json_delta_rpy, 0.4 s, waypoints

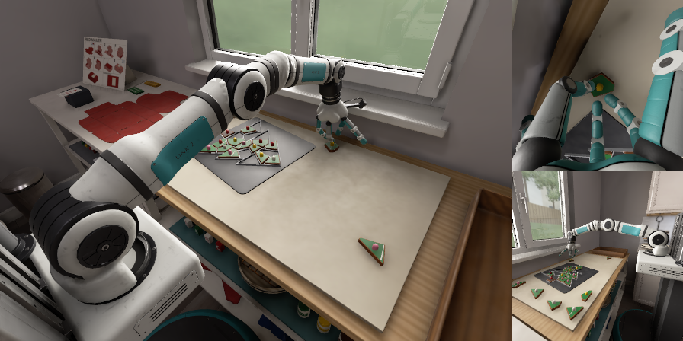R 849 -29 71, 18 -7 -98, -91 37 -19, 25, tips 0 -21 147, 113 -36 129, 12 16 147, -12 16 146, -113 -37 129. Base. Camera 47 -381 613, 56 53 -63, 64 -76 -7

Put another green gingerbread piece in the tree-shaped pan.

{"arm": {"position": {"x": -0.7, "y": 0.6, "z": -23.9}, "rotation": {"roll": 0.0, "pitch": 0.1, "yaw": 0.5}, "grip": 0.12, "thumb": {"thumb_x": 0.0, "thumb_y": 4.4, "thumb_z": -2.0}, "index": {"index_x": -3.0, "index_y": 0.5, "index_z": 2.5}, "middle": {"middle_x": -2.1, "middle_y": -2.7, "middle_z": -1.5}, "ring": {"ring_x": 1.5, "ring_y": -2.0, "ring_z": -0.5}, "little": {"little_x": 1.0, "little_y": 0.6, "little_z": 1.6}}}
